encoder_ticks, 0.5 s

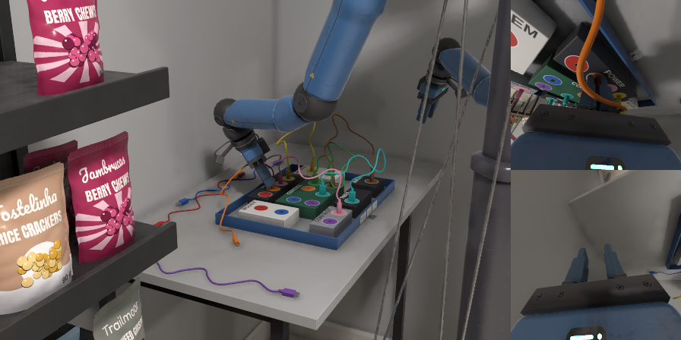R joints 6 6 103 0 -86 -34, 549 -263 981, 39 -4 -92, -43 87 -22, 32. L joints 20 19 62 24 -96 -120, 494 269 864, -8 -47 -88, 99 -17 -1, 10. Torso joints 811. Base. Camera -1048 900 1468, 88 -34 -33, -36 -93 -1
2113,2111,3224,2048,1073,1659,32,2276,2264,2757,2327,956,681,10,811,0,0,2048

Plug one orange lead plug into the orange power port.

2113,2110,3225,2048,1073,1659,32,2278,2262,2760,2328,955,680,25,811,0,0,2048
